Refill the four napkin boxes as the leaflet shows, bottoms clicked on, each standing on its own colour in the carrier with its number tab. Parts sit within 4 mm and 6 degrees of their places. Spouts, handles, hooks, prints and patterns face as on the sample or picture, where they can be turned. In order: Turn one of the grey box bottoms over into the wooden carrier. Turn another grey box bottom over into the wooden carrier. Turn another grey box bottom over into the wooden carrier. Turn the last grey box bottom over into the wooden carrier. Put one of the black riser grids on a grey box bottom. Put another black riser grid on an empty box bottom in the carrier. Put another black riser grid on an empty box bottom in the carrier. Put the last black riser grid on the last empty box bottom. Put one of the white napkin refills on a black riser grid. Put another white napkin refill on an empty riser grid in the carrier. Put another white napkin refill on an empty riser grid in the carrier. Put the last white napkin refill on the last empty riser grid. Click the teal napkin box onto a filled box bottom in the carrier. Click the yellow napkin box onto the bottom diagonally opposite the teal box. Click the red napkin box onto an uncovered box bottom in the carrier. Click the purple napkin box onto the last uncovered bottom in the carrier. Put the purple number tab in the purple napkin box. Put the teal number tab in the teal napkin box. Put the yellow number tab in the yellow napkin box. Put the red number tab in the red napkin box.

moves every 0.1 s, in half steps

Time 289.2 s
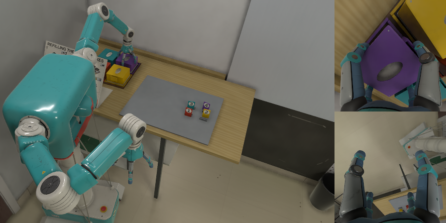C544 R488721405500600500501500600126t500427624i573500623m500573623r428500623e441685354 L457783666498600499469498405122t500568624i563500623m500433624r436500624e422681627

L498502499
L502502501501500496500
L506504502
L508506502i470501500m500529503r531501501
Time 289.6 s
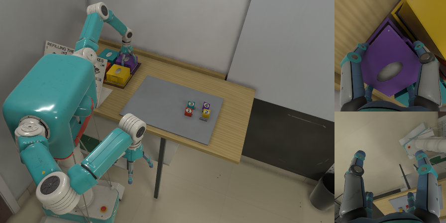C544 R488721405500600500501500600126t500427624i573500623m500573623r428500623e441685354 L457784666501600500469500405122t500568624i563500623m500433624r436500624e422681627

L506514502i470501500r531501501
L502522501i470501500r531501501
L501530498i470501500r531501501
L502534501498502501500
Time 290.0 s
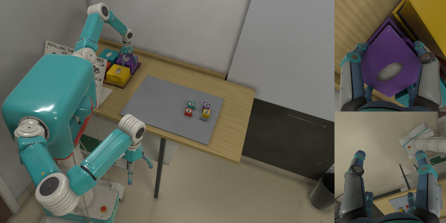C544 R488721404500600501501499600126t500427624i573500623m500573623r428500623e441685354 L458784666501600501470501405122t500568623i563500623m500433623r436500623e423682627

L502534501
hold
hold
L501514498t500490502i485500502m500515503r515500502
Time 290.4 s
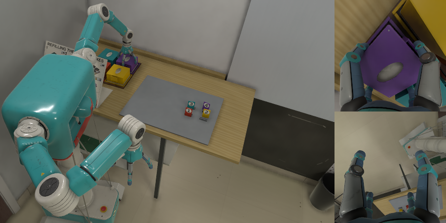C544 R488722404500600501501499600126t500427624i573500623m500573623r428500623e441685354 L458785666501600501469501405122t500568623i563500623m500433623r436500623e423682627

L501500498t500500501i500500501m500500501r500500501
L502498501t500502500i501500500m500499500r499500500
L502496501498500499500t500503500i502500500m500498500r498500500
L501492498t500503500i503500500m500497500r497500500
